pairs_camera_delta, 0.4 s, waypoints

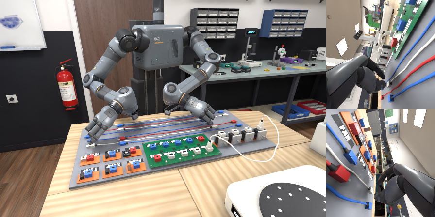R -274 116 715, -67 74 9, 2 13 -99, 10, tips 17 27 123, 25 65 124, 6 44 75, -13 40 67. L 211 58 838, 70 57 43, -47 -8 88, 0, tips 17 -37 123, 24 -56 125, 6 -44 75, -13 -40 66. Base. Camera 444, -1 -91 -41

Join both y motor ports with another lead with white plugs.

R: position x=+0 y=+0 z=+0 grip=+1 thumb thumb_x=-1 thumb_y=+0 thumb_z=+0 index index_x=+0 index_y=+0 index_z=+0 middle middle_x=+0 middle_y=+0 middle_z=+0 ring ring_x=+0 ring_y=+0 ring_z=-1 | L: position x=-2 y=+22 z=+11 rotation rx=-0.6 ry=-0.7 rz=+0.4 thumb thumb_x=+0 thumb_y=-1 thumb_z=-1 index index_x=+1 index_y=+0 index_z=+0 middle middle_x=+0 middle_y=+0 middle_z=+0 ring ring_x=+0 ring_y=+0 ring_z=+0 | base forward=+0 left=+0 turn_left=+0.0
